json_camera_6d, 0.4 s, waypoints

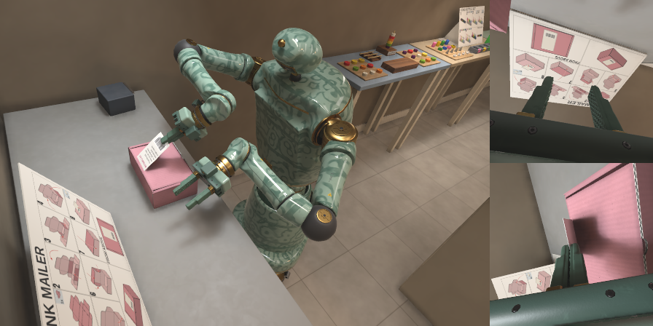R -248 -70 966, -84 49 21, 43 39 82, 0. L -164 94 831, -74 59 -33, 66 57 -48, 50. Base. Camera 1636, 13 -73 -67
{"right": {"position": [-0.248, -0.070, 0.966], "rotation": [-0.319, -0.781, 0.537, 0.430, 0.386, 0.816], "gripper": 0.000}, "left": {"position": [-0.164, 0.094, 0.831], "rotation": [0.098, 0.576, 0.812, 0.663, 0.570, -0.484], "gripper": 0.050}, "base": [0.000, 0.000, 0.000]}

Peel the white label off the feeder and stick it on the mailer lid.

{"right": {"position": [-0.236, -0.051, 0.997], "rotation": [-0.319, -0.786, 0.530, 0.471, 0.354, 0.808], "gripper": 0.000}, "left": {"position": [-0.163, 0.093, 0.831], "rotation": [0.096, 0.576, 0.812, 0.663, 0.571, -0.484], "gripper": 0.050}, "base": [0.000, 0.000, 0.000]}
